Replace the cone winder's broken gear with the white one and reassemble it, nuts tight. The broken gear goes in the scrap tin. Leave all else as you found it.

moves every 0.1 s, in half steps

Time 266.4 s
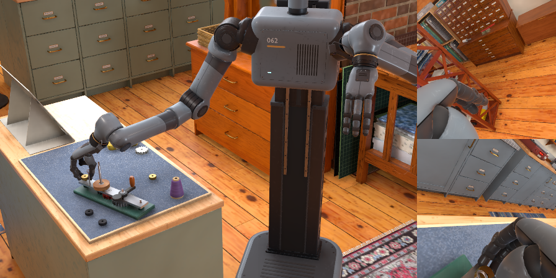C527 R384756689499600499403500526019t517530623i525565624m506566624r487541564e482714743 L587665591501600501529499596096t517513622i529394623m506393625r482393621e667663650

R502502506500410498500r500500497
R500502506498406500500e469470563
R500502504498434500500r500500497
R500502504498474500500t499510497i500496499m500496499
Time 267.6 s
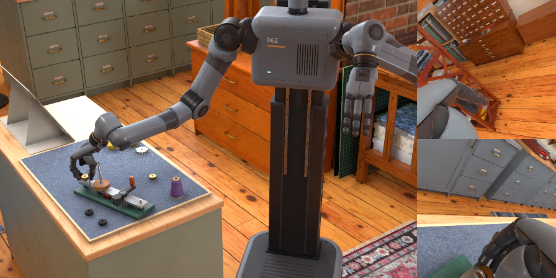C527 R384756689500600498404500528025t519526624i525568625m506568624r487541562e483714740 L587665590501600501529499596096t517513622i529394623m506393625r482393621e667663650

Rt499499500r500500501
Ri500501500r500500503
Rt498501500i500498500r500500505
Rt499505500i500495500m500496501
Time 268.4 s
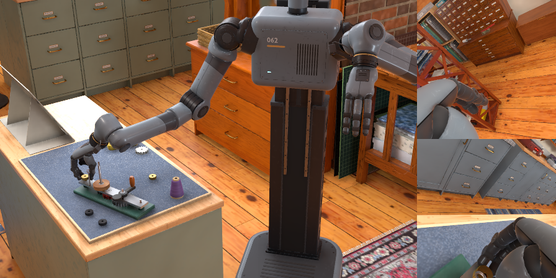C527 R384756690499600499405500530022t517527624i525566625m506565625r487541567e483714739 L587665591501600501529499596096t517513622i529394623m506393625r482393621e667663650

Rt502518495i499490497m500494497r500500497
Rt502519494i499490497m500493497
R502500502500498500500i499490497m500493497r500500497
R500500502500464500500t503516495r500500497
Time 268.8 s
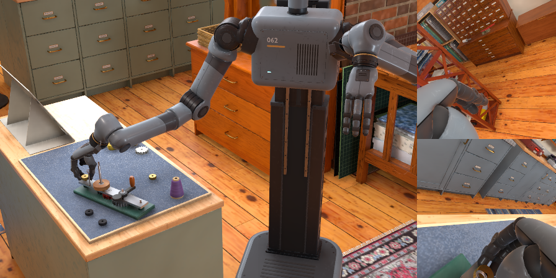C527 R384756689500600499405500530019t516530623i525565625m506564624r487541564e483714739 L587665591501600501529499596096t517513622i529394623m506393625r482393621e667663650

R500500504498420500500t502512497i499492498m500495498e485490561
R502500504498398500500r500500497
R502500504498390500500t500515496i499492498m500495498
R502500504498390498500t498517495i499489497m500495498r500500497
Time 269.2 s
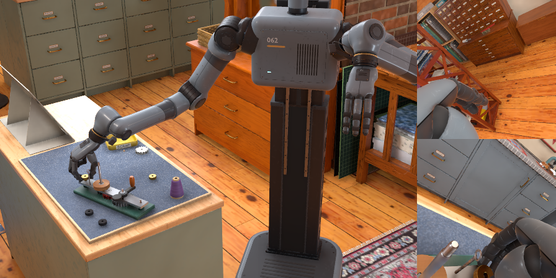C527 R384756689499600499408499461018t520530623i525564625m506564624r487541560e480710757 L587665591501600501529499596096t517513622i529394623m506393625r482393621e667663650

R500500506498392500500m500493498r500501497
R502500504498394498500
R500500506500398498500t497517495
R496498506498428500500t495516495i499492498m500491497r500501499
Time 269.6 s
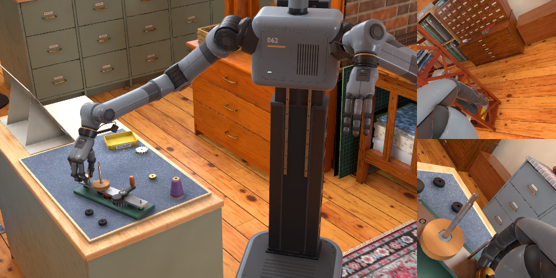C527 R385755688499600500454500411017t521531623i525563624m506565625r487542557e466696764 L588665591501600501529499596096t517513622i529394623m506393625r482393621e667663651

R494496506496466500500i500495498m500491496
hold
L500500504
R496498504
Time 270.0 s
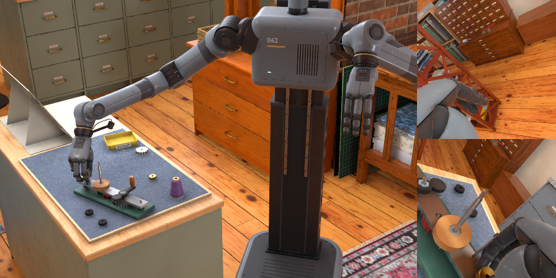C527 R385755689500600499477499403016t520531623i525563624m506565624r486543557e464694763 L587665591501600501529499596096t517513622i529394623m506393625r482393621e667663650

R496496502t494515494
R496494502 L502500504
R496492502
R496490502
R496488502
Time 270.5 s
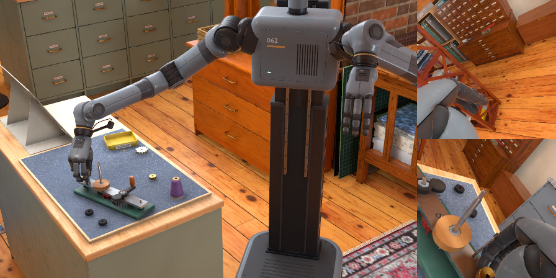C527 R385755689500600499477499403017t518530623i525563624m506565624r486543557e464694763 L587665591501600501529499596096t517513622i529394623m506393625r482393621e667663650

R496486504
R496490504
R498492502t502516496i500496500m500488496
hold
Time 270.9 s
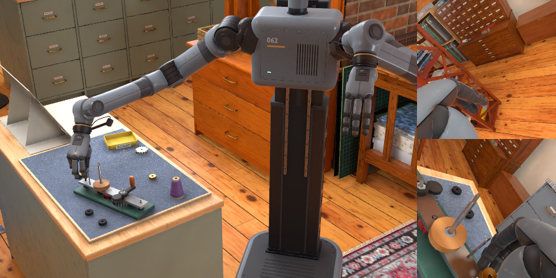C527 R384753689499600499477499403017t512531622i525561623m506567625r486543557e463693764 L587665591501600501529499596096t517513622i529394623m506393625r482393621e667663650

R504496502
hold
hold
R502498504t503515496i500495498m500487495
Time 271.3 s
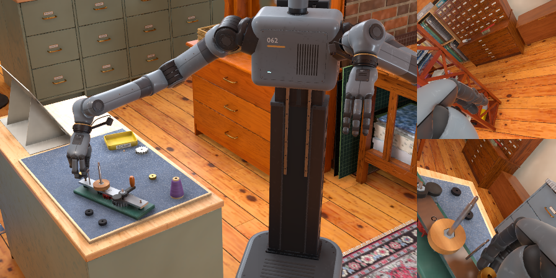C527 R384752689499600499477499403017t514531623i525561625m506567625r486543557e463693764 L587665591501600501529499596096t517513622i529394623m506393625r482393621e667663650

R502484504
R502466502
R504444502t503516495m500488495
R503434508500504500500
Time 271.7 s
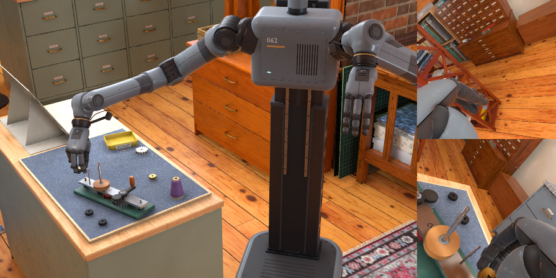C527 R384745689499600499477499403017t515530623i525561624m506566625r486543557e463691766 L587665591501600501529499596096t517513622i529394623m506393625r482393621e667663650

R496456526500520500500
R490492549500538500500
R487532565498550500500
R484562574498558500500
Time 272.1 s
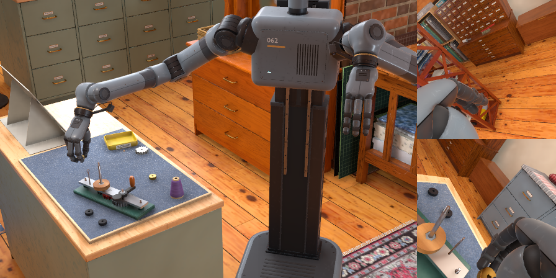C527 R382741698499600499453498412017t515530623i525561624m506566625r486543557e467692774 L587665591501600501529499596096t517513622i529394623m506393625r482393621e667663650

R484572574500558500500
R487568565500552500500
R490566549500540500500 L504502502
R495562533500526502500t503516495i500496499
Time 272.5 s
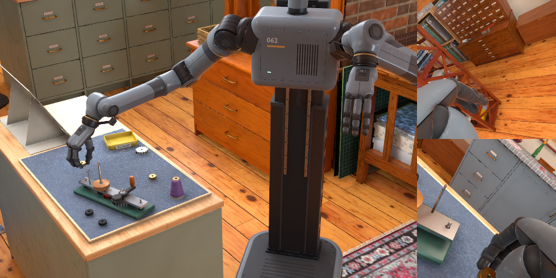C527 R378754711500600498425498434017t515530623i525561624m506566625r486543557e475699775 L587665591501600501529499596096t517513622i529394623m506393625r482393621e667663650

R497552518502512502500
R501538508502504500500
R502520502
hold
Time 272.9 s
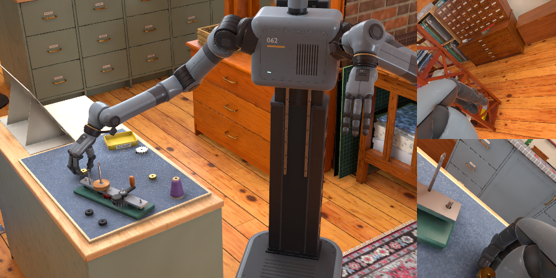C527 R377764714500600499420499440017t517531623i525562624m506566625r486543557e476701773 L587665591501600501529499596096t517513622i529394623m506393625r482393621e667663650

R502500502500500502500
hold
hold
R502502504
